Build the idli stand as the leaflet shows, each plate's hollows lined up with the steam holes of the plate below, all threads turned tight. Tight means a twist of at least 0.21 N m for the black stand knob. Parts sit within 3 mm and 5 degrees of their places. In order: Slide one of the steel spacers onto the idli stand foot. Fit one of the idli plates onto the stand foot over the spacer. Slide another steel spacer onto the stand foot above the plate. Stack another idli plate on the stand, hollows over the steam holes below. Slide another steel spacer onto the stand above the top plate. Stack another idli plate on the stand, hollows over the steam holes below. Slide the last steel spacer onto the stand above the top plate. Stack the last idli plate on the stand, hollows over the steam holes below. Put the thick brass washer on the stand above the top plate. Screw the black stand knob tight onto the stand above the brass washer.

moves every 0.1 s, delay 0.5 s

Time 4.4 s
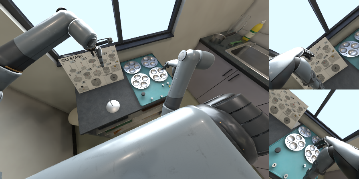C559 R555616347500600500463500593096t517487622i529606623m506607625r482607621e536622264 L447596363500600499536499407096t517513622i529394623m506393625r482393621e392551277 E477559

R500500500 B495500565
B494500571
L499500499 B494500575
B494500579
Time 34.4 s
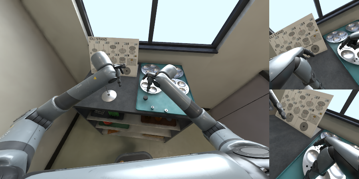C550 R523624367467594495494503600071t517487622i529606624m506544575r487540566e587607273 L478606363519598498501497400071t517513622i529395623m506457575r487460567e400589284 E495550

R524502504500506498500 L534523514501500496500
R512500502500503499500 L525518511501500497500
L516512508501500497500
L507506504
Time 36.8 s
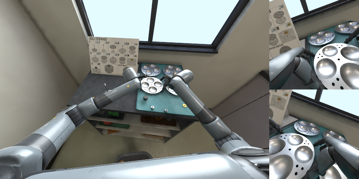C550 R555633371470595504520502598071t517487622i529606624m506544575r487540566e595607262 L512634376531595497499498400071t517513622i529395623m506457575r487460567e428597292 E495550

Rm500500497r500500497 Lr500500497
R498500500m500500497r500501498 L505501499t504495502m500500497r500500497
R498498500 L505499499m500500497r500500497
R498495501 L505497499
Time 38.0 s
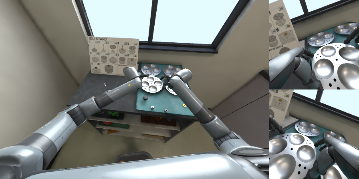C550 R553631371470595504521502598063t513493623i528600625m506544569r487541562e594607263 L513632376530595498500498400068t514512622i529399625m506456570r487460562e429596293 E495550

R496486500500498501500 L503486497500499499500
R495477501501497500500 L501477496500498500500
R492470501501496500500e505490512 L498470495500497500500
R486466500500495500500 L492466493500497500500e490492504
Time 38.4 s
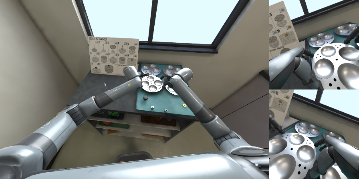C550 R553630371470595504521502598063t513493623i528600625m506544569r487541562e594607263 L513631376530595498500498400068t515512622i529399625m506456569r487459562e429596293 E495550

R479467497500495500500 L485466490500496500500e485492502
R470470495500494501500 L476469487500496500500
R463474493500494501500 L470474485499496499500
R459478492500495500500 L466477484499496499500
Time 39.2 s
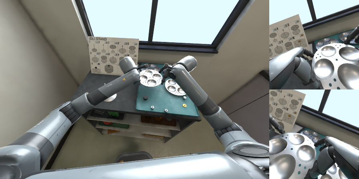C550 R546612371470595502512502599062t513493623i529601625m506544569r487541562e595602271 L505612372530595501508498400068t515512622i528399625m506456569r487459562e422593293 E495550

R456484490500495500500 L463485483499496501500
R455487490500494501500 L462488483500496501500
R455490490500494501500 L462491483500496500500
R454494490500494501500 L462494483499496500500
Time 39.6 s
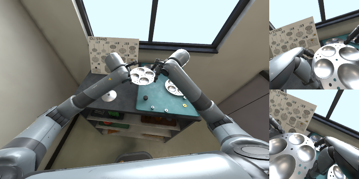C550 R530603368470595499505502600062t513493623i529601625m506544569r487541562e590600279 L490604366531595503516498401068t515512622i529399625m506456569r487459562e411594288 E495550

R454497490500495501500 L462497482499496500500
R454500490500495501500 L462499483500496500500
R454501489501494500500 L462501483500496500500
R456502489501495500500 L464502484500497501500e481497469
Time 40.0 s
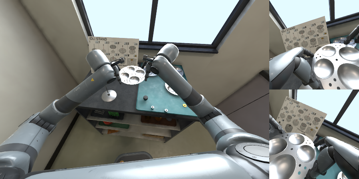C550 R515597365470595497499502600062t513493623i529601625m506544569r487541562e583599288 L475598361530595505522498402068t515512622i529399625m506456569r487459562e400593281 E495550

R459502490500496501500 L467503485500497501500e483496471
R463503491500496501500 L471503487500497500500
R467503492500496501500e483496507 L475503488500498500500
R474503494500497501500 L482503491499499500500
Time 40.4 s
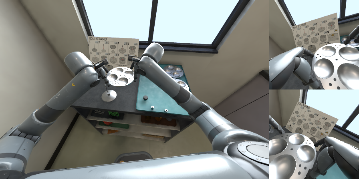C550 R495595362470595495491503600062t512493623i528601625m506544569r487541562e573598294 L455596354531595507530498405067t515512622i529399625m506456569r487459562e391594269 E495550

R481502495500497501500 L489502493499499500500
R489501496 L496501497
L501500499
R496499498
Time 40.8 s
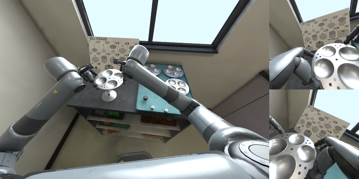C550 R478597358471595493485502599062t512493623i528601625m506544569r487541562e564597298 L439597348530595509536498407067t515512622i529399625m506456569r487459562e383593256 E495550

hold
hold
hold
R496504498 L503504500
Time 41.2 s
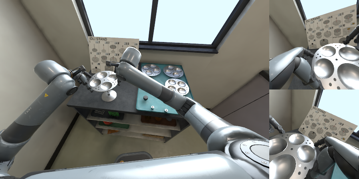C550 R471598357471595492482503598062t512493623i529601625m506544569r487541562e561596300 L432599346530595509538497408067t515512622i529399625m506456569r487459562e382593250 E495550

R496509498 L502509499
R495512498 L502512499
R495511498 L502511499
R496508498 L503509499
R497506498 L504505500
R497505498 L504504500
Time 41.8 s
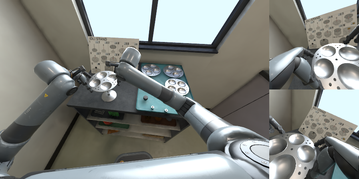C550 R471599357471595492482502598062t512493623i528601625m506544569r487541562e560597300 L432600346529595509538497408067t515512622i529399625m506456569r487459562e381593249 E495550

R497504498 L504504500
R497504498 L503505500
R497504498 L503505500
L504503500
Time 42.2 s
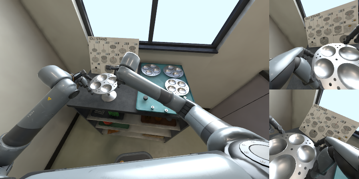C550 R470603357471595492481503598062t512493623i528600625m506544569r487541562e561598298 L431604345529595509539497408067t515512622i529399625m506456569r487459562e382595247 E495550

R497500499
hold
hold
hold
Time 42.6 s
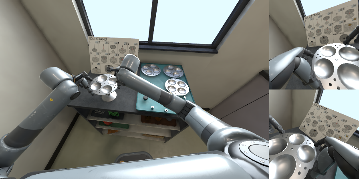C550 R470605357471595492482503598062t512493623i528601625m506544569r487541562e561599297 L431606345529595509539497408067t515512622i529399625m506456569r487459562e382595246 E495550

R497501498 L504502499
R497503497 L504504499
R497505497 L504505499
R497505498 L504505500
R497504498 L503504500
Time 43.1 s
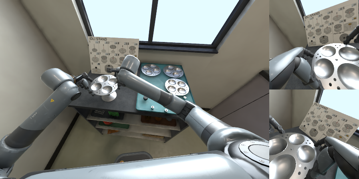C550 R470606357471595492482503598062t512493623i528600625m506544569r487541562e561600297 L431607345529595509539497408067t515512622i529399625m506456569r487459562e382596245 E495550

R497504498 L503505500
R497508498 L503508500
R497512498 L503512500
R497518498 L503518500
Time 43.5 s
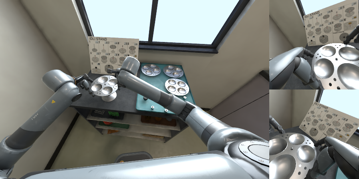C550 R470608357471595492482503598062t512493623i528600625m506544569r487541562e562600296 L431609345529595509539497408067t515512622i529399625m506456569r487459562e382596245 E495550

R497523498 L504523500
R497527498 L504526500
R497526499 L503526500
R497522498 L503522500501501500500
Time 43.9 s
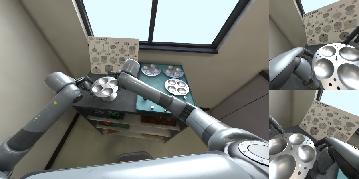C550 R470610357471595492482503598062t512493623i528600625m506544569r487541562e562601295 L431611345529595509538497408067t515512622i529399625m506456569r487459562e383597244 E495550

R496517498 L503518500
R497513498 L503513500
R497508498e502500499 L503509500t502497501i500504500
R498504499t504502501i500498501m500500501r500500501 L502504499t501499500i500501500
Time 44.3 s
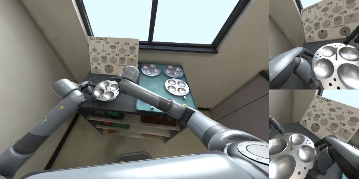C550 R470621357471595492482503598062t513493623i528601625m506544569r487541562e563604292 L432622345529595509538497408067t515512622i529399625m506456569r487459562e384599240 E495550

R500501500t504497500i500502500m500500504r500499503 L501501499t500501500i500499500
R502500500t504495499i500504499m500500505r500499505 L499500499i500499500
R504499501t503495499i500504499m500500504 L496500498t500502500i500499500
R506500502t502496499 L494499497i500499500e494494496
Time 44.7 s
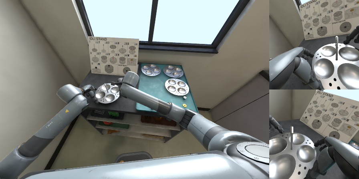C550 R470628356471595492482503598062t513493623i528600625m506544569r487541562e564606289 L431629345529595510538498408067t515512622i529399625m506456569r487459562e385601238 E495550

R508500502t501498499m500500501 L493499497i500497499m500500501r500500501
R506500502 L495499498t501499500m500500503r500501503
Rt500501500 L498500500t502499501m500500504r500501504
Lm500500504
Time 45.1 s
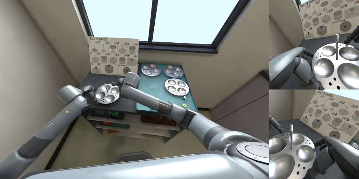C550 R471629357470595492481502598068t516489622i529603624m506544573r487540566e565606289 L431630345530595510538498407069t515513622i529398625m506456569r487459562e385601237 E495550

Lr500500502
R500498500 L499498500
R503491500 L497491499
R506482501t500506502i500497501 L495483497
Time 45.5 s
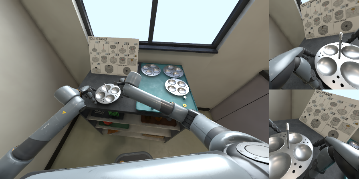C550 R473629357470595492481502598071t517486621i529604624m506544575r487540567e567606289 L429630344530595510538498407070t515513621i529396624m506457571r487460564e384599235 E495550

R511475501500496500500t500512502i499491501 L490475495
R518473500500492500500t500514502i499489501 L484469494
R534481498499489500500i499489500 L479466492
R548493496499486500500i499491499 L476466491
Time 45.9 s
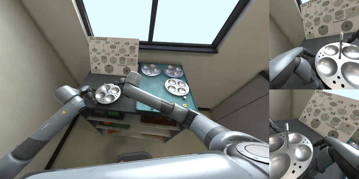C550 R473629357470595492481502598070t517487622i529604624m506544575r487540567e567606289 L428630344530595510538498407070t517513622i529396624m506457574r487460566e384599235 E495550

R555499494499485500500i499491499 L476466491
R556500494498485500500t499503498i499490500 L477468491
R555500494498484500500t500507499i499488500 L481474493
R555500495498484500500t500509499i499488500 L486483495
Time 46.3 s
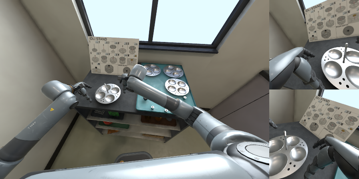C550 R480618357471595490474502596053t517499624i528593626m506544575r487540567e571603291 L423618342530595510538498407070t517513622i529396624m506457575r487460566e381595234 E495550

R555501495498484500500t500510500i500495500 L493491498
R556501494498485500500t500510500i500495500
R556501494498485500500t500509500 L500500500
R555502495498484500500t500501500i500499500
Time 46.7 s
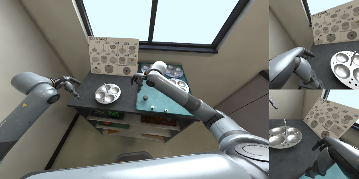C550 R503617354474595482454503588041t517505624i527581625m506544575r487540567e588599283 L412604339530595510538498407070t517513622i529396624m506457575r487460566e377589230 E495550

R555504495498484500500t500506499i499490498m500500499r500500499
R555505495498485500500t500501500i500499500m500500501r500501500
R556506494498485500500t500504500m500500501r500500501
R556506494498484500500t500506499i500497499m500500499r500500499
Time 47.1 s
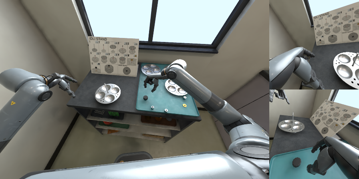C550 R526617351478595476435504576024t517517624i526571625m506544575r487540567e602593274 L409601338530595510538498407070t517513622i529396624m506457575r487460566e376588229 E495550

R555508494498484500500t501514497i499487496m500500497r500500497
R554509495498485499500t500501500i500501500m500500499r500499500
R552509495498486499500i501507502m500500501r500500501
R548507495498486500500t499493502r500500502
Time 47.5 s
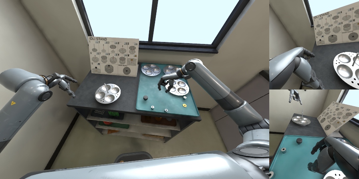C550 R547619348483594471421505561017t517521623i525565624m506544575r487540566e609587268 L409601338530595510538498407070t517513622i529396624m506457575r487460566e376588229 E495550

R537506496499489500500
R525505497499493499500
R513503498
hold
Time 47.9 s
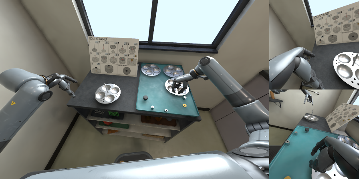C550 R573622345491594466408506539008t517528622i525563623m506544573r487540566e611583267 L409601338530595510538498407070t517513622i529396624m506457575r487460566e376588229 E495550

hold
R500500500
hold
hold
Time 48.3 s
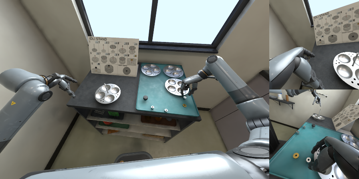C550 R587624343496593464404506526017t517523624i525568625m506544575r487540567e611581269 L409601338530595510538498407070t517513622i529396624m506457575r487460566e376588229 E495550

R497505497t500501500
R495510495
R496512495
R497512497t500504500i500497500
R498512499t500506500i500495500
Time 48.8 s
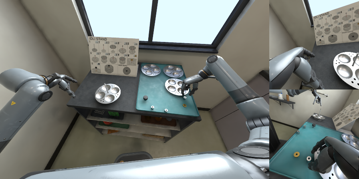C550 R588624343496593464404506526017t517523624i525569625m506544575r487540567e612581269 L409601338530595510538498407070t517513622i529396624m506457575r487460566e376588229 E495550

R500511500i500495500
R501507500t500505500i499495500
Rt500502499i500498499
Rt500506499i499495499m500500498r500500498
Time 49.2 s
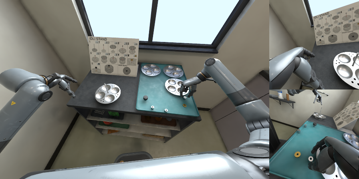C550 R586628341497593464404507526016t517524624i525569625m506544575r487540567e612582268 L409601338530595510538498407070t517513622i529396624m506457575r487460566e376588229 E495550

Ri500495499m500500497r500500497
Rm500500497r500500497
Rm500500497r500500497
Rt501504499i499495499m500500497r500500497
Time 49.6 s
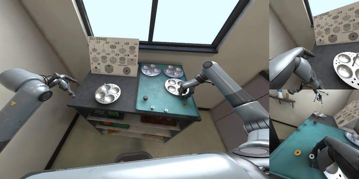C550 R586632341496593463404506526006t517530624i525562625m506544575r487540567e611584268 L409601338530595510538498407070t517513622i529396624m506457575r487460566e376588229 E495550

Rm500500497
Rt502505499r500501498
hold
R500498500t501503499i500497499
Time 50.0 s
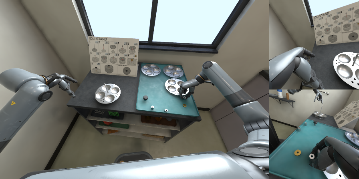C550 R586632341496593464404506526004t516532624i525561625m506544571r487540564e611584268 L409601338530595510538498407070t517513622i529396624m506457575r487460566e376588229 E495550

R499491500m500500501r500500501
R497482500500501500500t501502499i500498499m500500502r500500502
R489472501500502500500
R479466501500503500500t501505499i500496498
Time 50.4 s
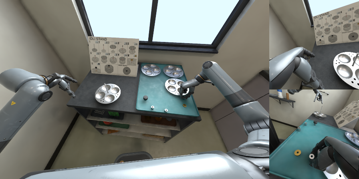C550 R586632341496593464404506526004t516532624i525560625m506544568r487541561e611584268 L409601338530595510538498407070t517513622i529396624m506457575r487460566e376588229 E495550

R466468503500504500500t501506499i500495498m500500499r500500499
R455474504499504501500m500500498e498497507
R450479504499504501500r500500498
R450480504500504500500
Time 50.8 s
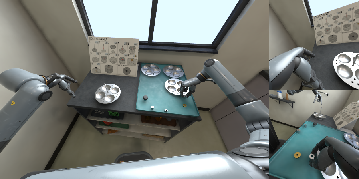C550 R585627341496593464404507527004t517531623i525561625m506544570r487541562e611583267 L409601338530595510538498407070t517513622i529396624m506457575r487460566e376588229 E495550

R450480504500504500500m500500499
R449480504500504501500
R449480504500504501500
R449480505500503501500
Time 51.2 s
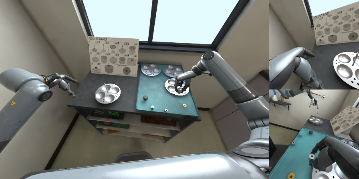C550 R569614343494593463405506532004t517532623i525560624m506544569r487541561e612581269 L409601338530595510538498407070t517513622i529396624m506457575r487460566e376588230 E495550

R449482505500503500500
R449484504500504500500
R448486504500504501500
R448488504501504501500
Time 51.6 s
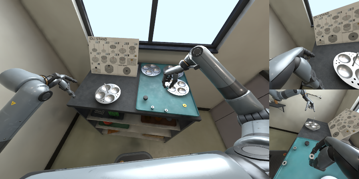C550 R550607345493593463407507536004t517532623i525560624m506544568r487541560e608581276 L409601338530595510538498407070t517513622i529396624m506457575r487460566e376588229 E495550

R447491505501504501500
R446494505500504500500
R446497505500504500500
R446499505500504501500
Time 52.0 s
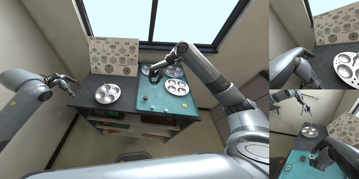C550 R525598348491592463409507542004t517532623i525560624m506544567r487541560e601581286 L409601338530595510538498407070t517513622i529396624m506457575r487460566e376588229 E495550

R446500505501504501500
R446500505501504501500
R447500505500504500500
R447501505500504500500
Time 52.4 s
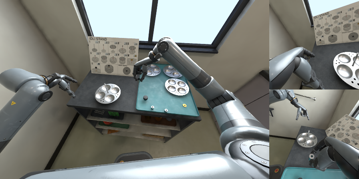C550 R505595350489592463411507546004t517532623i525560624m506544567r487541560e589581297 L409601338530595510538498407070t517513622i529396624m506457575r487460566e376588229 E495550

R449503505501504501500
R453505504501504501500
R465506503
R478506502501502500500
